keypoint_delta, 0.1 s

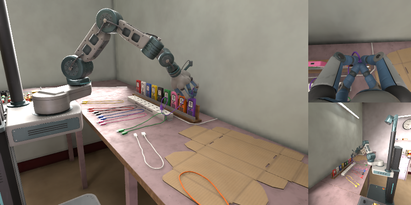R 193 274 1020, 55 76 34, -10 47 -88, 5, tips 0 -15 155, 17 0 156, 0 9 153, -7 0 152. Base. Camera 416, 0 30 95, 100 -1 0

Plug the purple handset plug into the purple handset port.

R500497500498505495498500504t500533475i452500455m500461462r537500463 B500500500
